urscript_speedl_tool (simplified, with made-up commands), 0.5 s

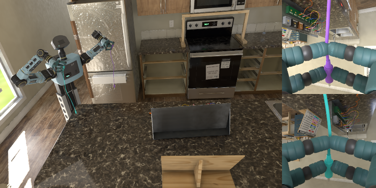R -667 661 1454, 75 58 -33, 40 0 92, 0, tips 19 -4 108, 19 6 108, -19 9 107, -19 -10 107. L -329 664 1873, 71 57 -40, 48 1 87, 0, tips 19 4 107, 19 -6 108, -19 -10 106, -19 10 106. Base. Camera 1146, -5 54 84, 100 8 0

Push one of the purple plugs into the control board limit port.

right: speedl(in_tool([0.000, -0.001, 0.000, 0.00, 0.00, 0.00]), a=5)
right: rq_move(254)
right: set_thumb([0.000, 0.000, 0.000])
right: set_index([0.000, 0.000, 0.000])
right: set_middle([0.000, 0.000, 0.000])
right: set_ring([0.000, 0.000, 0.000])
left: speedl(in_tool([0.000, -0.001, 0.000, 0.00, 0.00, 0.00]), a=5)
left: rq_move(255)
left: set_thumb([0.000, 0.000, 0.000])
left: set_index([0.000, 0.000, 0.000])
left: set_middle([0.000, 0.000, 0.000])
left: set_ring([0.000, 0.000, 0.000])
set_base([0.009, 0.038, -0.050])
